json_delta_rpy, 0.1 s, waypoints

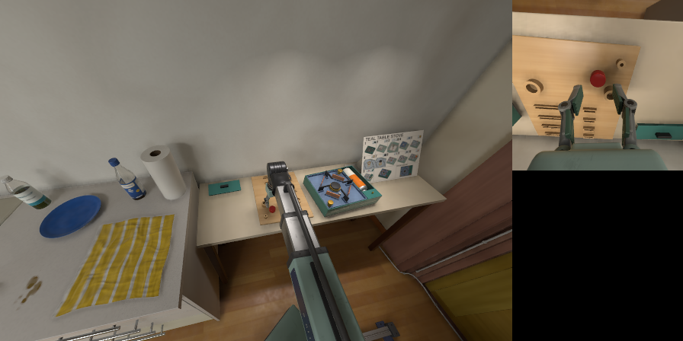R 407 539 79, 1 0 -100, -90 44 -1, 51. Base. Camera 10 231 789, 48 53 -70, 74 -67 0

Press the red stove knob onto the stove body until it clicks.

{"arm": {"position": {"x": 0.3, "y": -0.2, "z": -0.1}, "rotation": {"roll": 0.1, "pitch": 0.1, "yaw": -0.1}}, "base": {"forward": -0.5, "left": 0.3, "turn_left": 0.0}}
